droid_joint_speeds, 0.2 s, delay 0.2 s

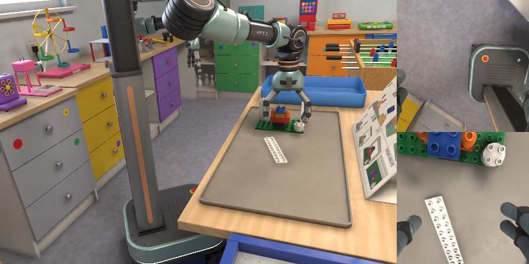R joints -25 54 108 48 -76 42, 318 -441 847, 2 -1 -100, 89 -45 2, 92, tips 0 -58 146, 12 51 147, -12 52 147. L joints -33 19 131 16 -96 102, 242 279 863, 0 0 -100, 0 -100 0, 126, tips 0 75 145, 12 -74 147, -12 -74 147. Torso joints 811. Base. Camera -180 -1224 1222, 24 88 -42, 95 -29 -6

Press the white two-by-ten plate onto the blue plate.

[-0.34, 0.17, -0.18, 0.15, 0.43, -0.37, 0.51, 0.000, 0.026, 0.000, 0.000, -0.045, -0.047, 0.000, -0.049, -0.060, 0.00, 0.00, 0.00, 0.00, 0.00, 0.00, 0.00, 0.000, 0.000, 0.000, 0.000, 0.000, 0.000, 0.000, 0.000, 0.000, 0.000, 0.000, 0.000, 0.00]
